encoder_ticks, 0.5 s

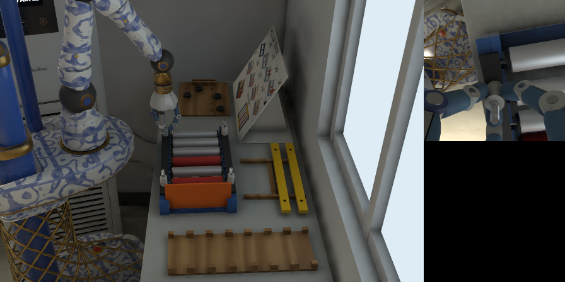R joints -14 4 -31 143 6 34 46, 315 -67 87, 0 2 -100, 39 -92 -2, 15, tips 0 -15 147, 13 8 146, -14 8 146. Torso joints 493. Base. Camera -302 -1437 1071, 41 71 -57, 87 -50 0
1889,2092,1700,3675,2112,2437,2567,15,0,-15,147,13,8,146,-14,8,146,493,0,0,2048

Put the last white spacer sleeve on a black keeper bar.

1889,2097,1701,3679,2118,2428,2563,0,0,-12,144,9,5,144,-9,6,144,493,0,0,2048
